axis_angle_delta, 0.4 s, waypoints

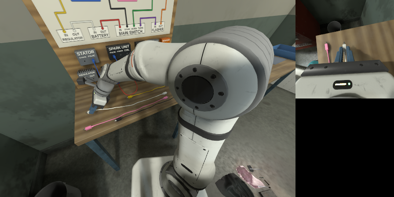R 339 402 865, -17 59 -79, 96 28 0, 11. Base. Camera 5 144 1255, 71 -5 -70, -7 -100 0

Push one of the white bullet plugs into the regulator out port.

position: 5.5 0.9 1.4; rotation: 0.01 -0.02 -1.00 26.5; gripper: 0.0
base: 0.0 0.0 0.0
